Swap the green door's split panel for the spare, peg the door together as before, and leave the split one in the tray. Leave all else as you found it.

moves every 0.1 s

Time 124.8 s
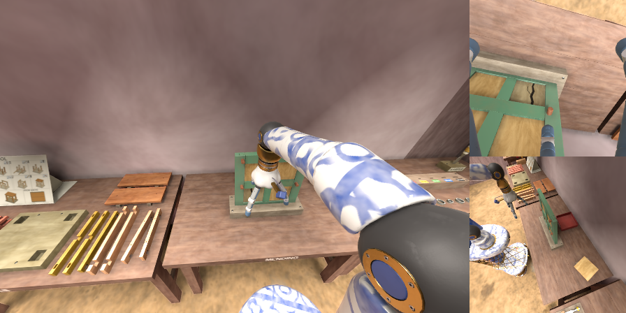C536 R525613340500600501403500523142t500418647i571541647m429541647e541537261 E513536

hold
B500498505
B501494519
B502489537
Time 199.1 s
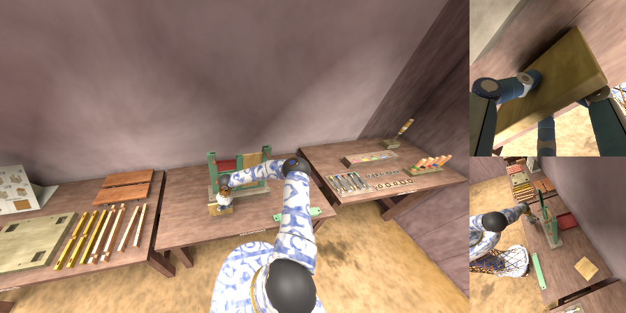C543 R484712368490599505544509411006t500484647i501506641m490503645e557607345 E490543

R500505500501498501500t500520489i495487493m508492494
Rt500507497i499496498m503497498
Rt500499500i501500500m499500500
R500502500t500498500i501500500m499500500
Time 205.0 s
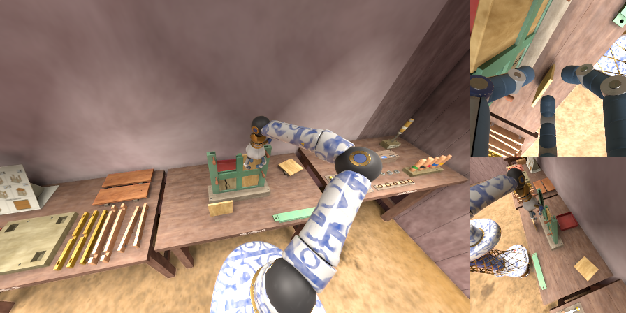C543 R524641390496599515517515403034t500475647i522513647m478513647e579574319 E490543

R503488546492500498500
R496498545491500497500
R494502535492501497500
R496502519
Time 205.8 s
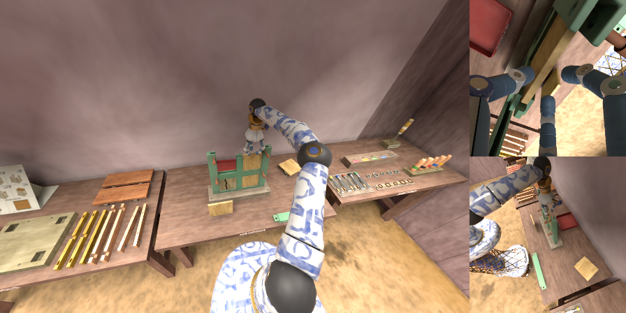C543 R524639409499600501517501402034t500475647i522513647m478513647e561583336 E490543

R500512500
R500522500500500499500
R500528500
R500528499
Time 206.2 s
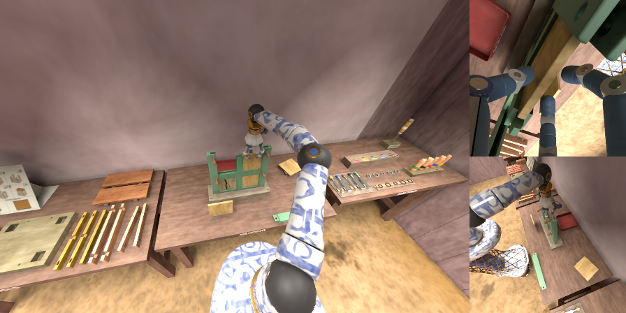C543 R524647409500600501517501402034t500475647i522513647m478513647e562586336 E490543

R501523500e506512503
R500517501
R499509501
hold
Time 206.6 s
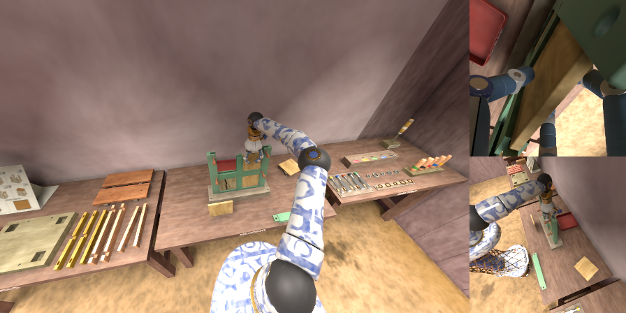C543 R524655409500600501517501401034t500475647i522513647m478513647e564590337 E490543

R500500500
Rt500504500i497498500m503498500
Rt500509500i493496500m508495500
Rt500512500i489494500m511494500
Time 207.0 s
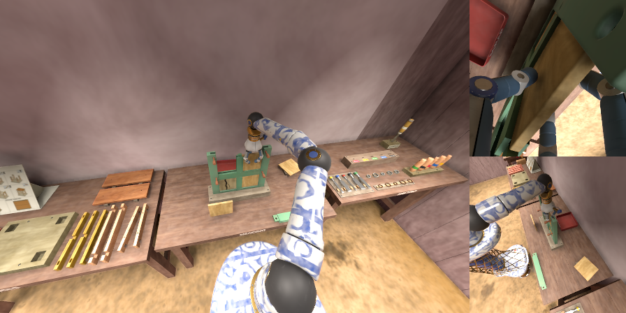C543 R524655409500600501517501401024t500481647i518511647m482510647e564590337 E490543

Rt500509496i489493495m512493495
Rt500519489i476486484m524486483
Rt500529479i468480471m532480470
Rt500531478m527481474
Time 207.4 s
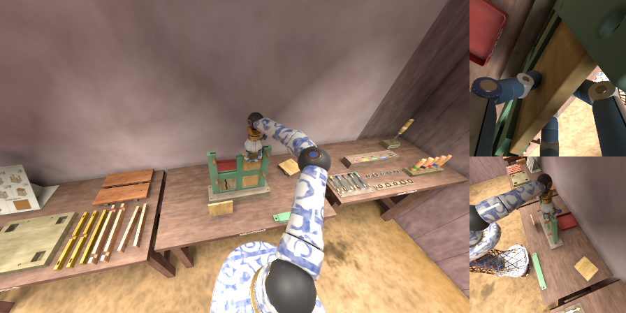C543 R524655409500600501517501402005t500485645i505507642m495507642e564590337 E490543

Rt500532477i476481476m524480476
R500499500t500530479i473481473m527481473
Rm527480472
hold
R500497500
R500485500
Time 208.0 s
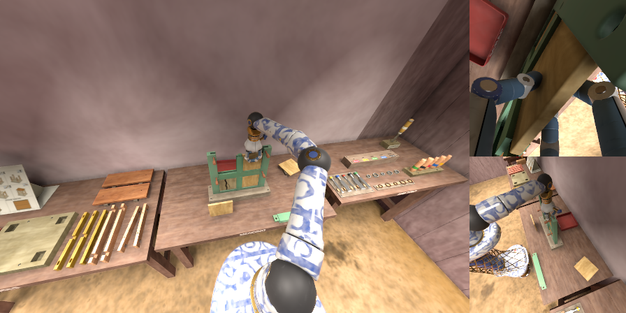C543 R524655409500600501517501402005t500486645i505507642m495507642e564590337 E490543

R500471499
R500463499
R500461499
R500460500
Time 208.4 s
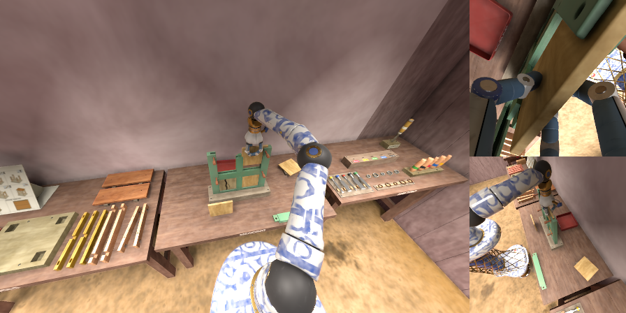C543 R524641409500600501517501402005t500486645i505507642m495507642e561584336 E490543

R500460500
R500460499
R500462499
R498466499
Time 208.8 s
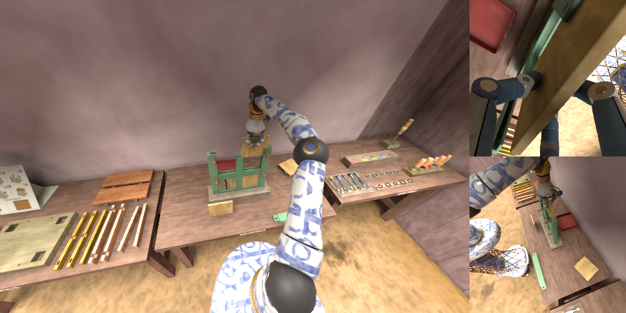C543 R524624409500600501517501402005t500486645i505507642m495507642e556578335 E490543

R495472499
R486484498
R479495495
R482499487
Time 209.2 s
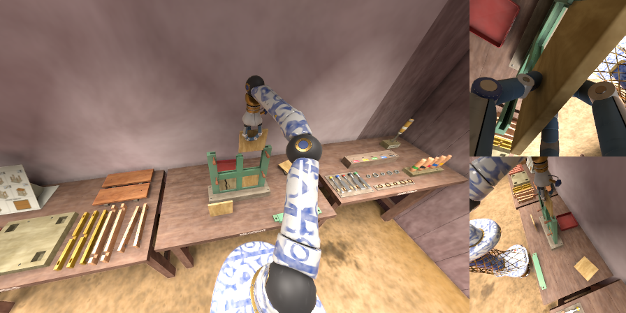C543 R519617408500600501517501402005t500486645i505507642m495507642e550576335 E490543

R491499477
R502499463e535485477
R509503452500501500500e544483469
R516512451
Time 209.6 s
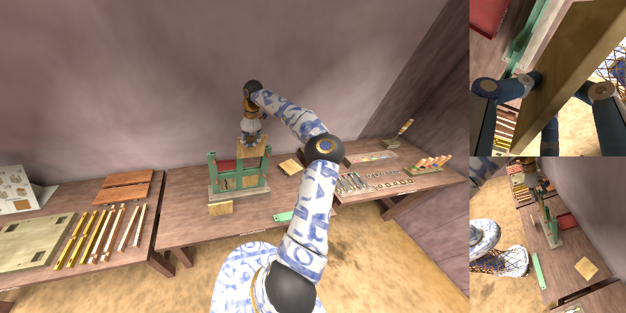C543 R518617394500600502517502401005t500486645i505507642m495507642e563569326 E490543

R521524457
R524536471
R527544482
R527547488499500501500
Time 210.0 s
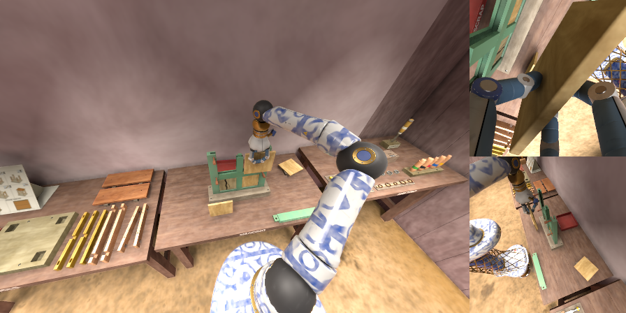C543 R528631380501600502517502401005t500486645i505507642m495507642e578569315 E490543

R526549490e527519492
R524549491e523521495
R522550493e520521497
R518551496
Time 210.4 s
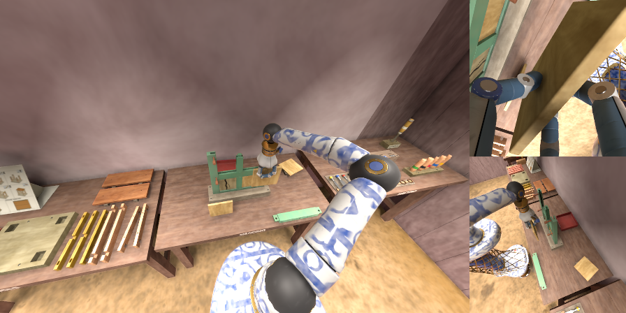C543 R538653377500600501517501401005t500486645i505507642m495507642e588577313 E490543

R515552498
R512553501
R510554502e507528510
R508554504e506531511
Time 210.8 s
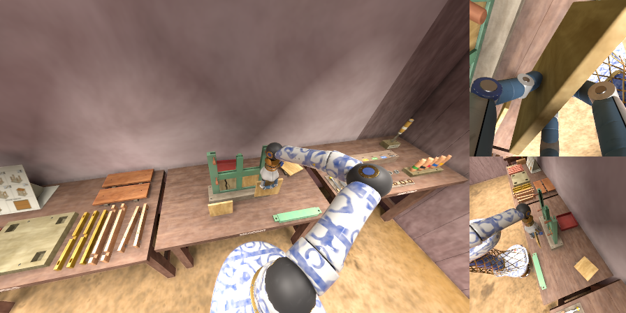C543 R544676377500600501516501401005t500486645i505507642m495507642e592588316 E490543

R506554505e503531512
R505554504e501531512
R504552503e499531512
R502544502
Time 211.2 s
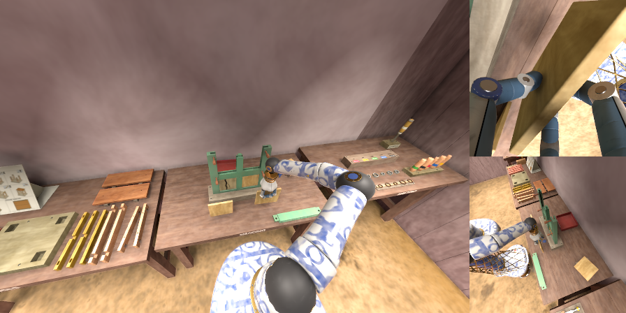C543 R546700379500600501516501401005t500486645i505507642m495507642e592601322 E490543

R500532501
R500517500
R500505500
hold
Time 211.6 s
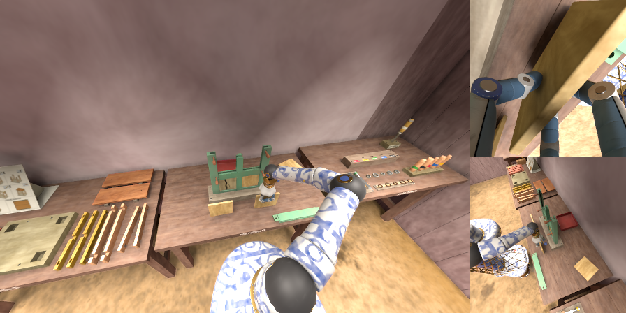C543 R546709379500600501516501401005t500486645i505507642m495507642e592607324 E490543

hold
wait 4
R501504502500498499500
R501509503500497499500
R501510503500498499500
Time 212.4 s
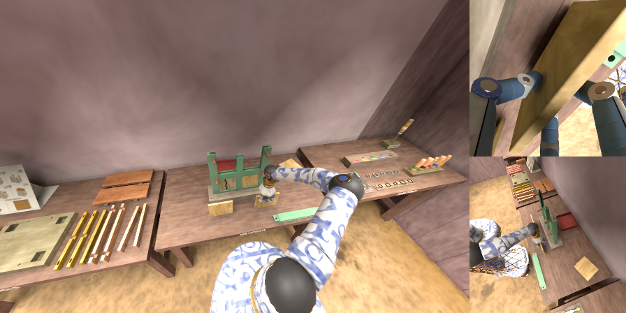C543 R547711380501600501518501402005t500486645i505507642m495507642e591608324 E490543

R500508501t500524486i479484481m522484481
Rt500509496i492494495m508494495
Rt500499500i501500500m499500500
Rt500499500i501501500m499501500
